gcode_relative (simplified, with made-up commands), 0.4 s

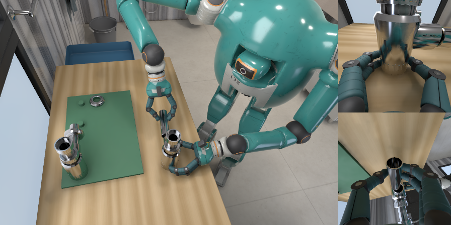R 398 -208 841, 23 38 -90, -64 75 16, 25, tips 0 -21 145, 12 21 146, -12 21 146. L 505 -94 785, 65 -71 -26, -74 -68 0, 54, tips 0 36 145, 12 -35 146, -12 -35 146. Base. Camera 853 57 1508, -56 -30 -77, -55 83 7

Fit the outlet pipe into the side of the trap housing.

T1 G91 G1 X8.3 Y15.5 Z0.1 A0.8 B-0.3 C0.3 S9.9
T2 G91 G1 X0.0 Y0.0 Z0.0 A0.0 B0.0 C0.0 S39.3
